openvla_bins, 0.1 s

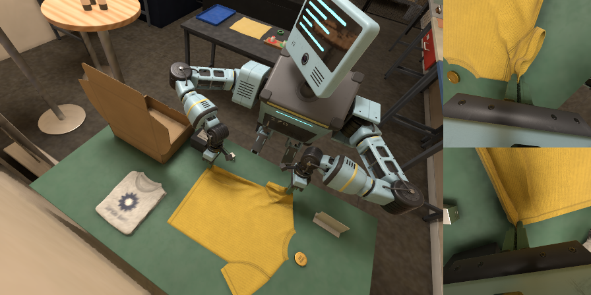R -54 85 1000, -19 69 70, -47 56 -68, 3. L 301 193 925, -21 74 64, 28 -58 76, 4. Base. Camera 900, 10 -58 -81

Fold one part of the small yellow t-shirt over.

127 129 126 131 129 127 0 126 129 121 131 132 130 0 128 128 128
